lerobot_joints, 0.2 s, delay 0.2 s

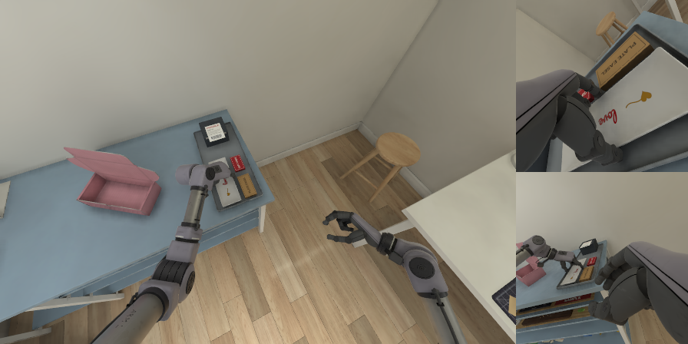R joints -12 40 120 93 -52 7, 401 -197 171, -15 84 -53, 96 26 13, 28, tips 15 26 124, 22 68 125, 5 68 125, -11 40 66, -27 38 59. L joints 23 1 77 26 -68 -61, 603 218 19, 19 11 -97, -60 80 -3, 52, tips 15 -1 124, 25 -92 125, 5 -45 63, -12 -43 56, -28 -40 51. Torso joints 578. Base. Camera 226 9 794, 49 7 -87, 14 -99 0
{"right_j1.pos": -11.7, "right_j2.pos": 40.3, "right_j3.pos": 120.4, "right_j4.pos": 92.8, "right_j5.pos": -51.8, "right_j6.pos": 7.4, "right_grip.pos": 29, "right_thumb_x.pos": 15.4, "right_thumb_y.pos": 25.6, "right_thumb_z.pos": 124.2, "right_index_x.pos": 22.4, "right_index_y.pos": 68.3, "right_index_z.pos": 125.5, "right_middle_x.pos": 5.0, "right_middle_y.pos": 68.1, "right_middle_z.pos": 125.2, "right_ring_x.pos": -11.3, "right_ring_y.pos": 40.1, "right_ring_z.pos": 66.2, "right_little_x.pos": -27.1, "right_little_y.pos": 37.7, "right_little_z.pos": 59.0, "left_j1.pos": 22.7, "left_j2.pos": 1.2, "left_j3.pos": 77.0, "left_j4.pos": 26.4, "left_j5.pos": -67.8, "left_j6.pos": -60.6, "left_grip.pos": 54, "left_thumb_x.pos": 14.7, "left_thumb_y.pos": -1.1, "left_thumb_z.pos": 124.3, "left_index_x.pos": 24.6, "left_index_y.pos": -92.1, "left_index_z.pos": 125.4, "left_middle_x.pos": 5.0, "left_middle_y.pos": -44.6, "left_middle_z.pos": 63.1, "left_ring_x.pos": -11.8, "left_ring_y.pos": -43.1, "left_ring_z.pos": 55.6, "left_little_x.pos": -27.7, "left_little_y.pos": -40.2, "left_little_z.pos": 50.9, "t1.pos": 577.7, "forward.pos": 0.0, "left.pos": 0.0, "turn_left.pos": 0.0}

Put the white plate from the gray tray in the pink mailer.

{"right_j1.pos": -11.7, "right_j2.pos": 40.2, "right_j3.pos": 120.4, "right_j4.pos": 92.7, "right_j5.pos": -51.9, "right_j6.pos": 7.4, "right_grip.pos": 28, "right_thumb_x.pos": 15.9, "right_thumb_y.pos": 25.7, "right_thumb_z.pos": 124.2, "right_index_x.pos": 21.9, "right_index_y.pos": 67.6, "right_index_z.pos": 124.8, "right_middle_x.pos": 5.0, "right_middle_y.pos": 68.0, "right_middle_z.pos": 125.2, "right_ring_x.pos": -11.2, "right_ring_y.pos": 40.5, "right_ring_z.pos": 66.2, "right_little_x.pos": -27.4, "right_little_y.pos": 38.0, "right_little_z.pos": 58.9, "left_j1.pos": 22.6, "left_j2.pos": 1.2, "left_j3.pos": 78.3, "left_j4.pos": 26.0, "left_j5.pos": -69.1, "left_j6.pos": -60.0, "left_grip.pos": 39, "left_thumb_x.pos": 19.1, "left_thumb_y.pos": -27.2, "left_thumb_z.pos": 123.3, "left_index_x.pos": 22.7, "left_index_y.pos": -68.4, "left_index_z.pos": 125.1, "left_middle_x.pos": 5.0, "left_middle_y.pos": -44.6, "left_middle_z.pos": 63.1, "left_ring_x.pos": -11.6, "left_ring_y.pos": -42.6, "left_ring_z.pos": 55.8, "left_little_x.pos": -27.6, "left_little_y.pos": -40.6, "left_little_z.pos": 50.5, "t1.pos": 577.7, "forward.pos": 0.0, "left.pos": 0.0, "turn_left.pos": 0.0}
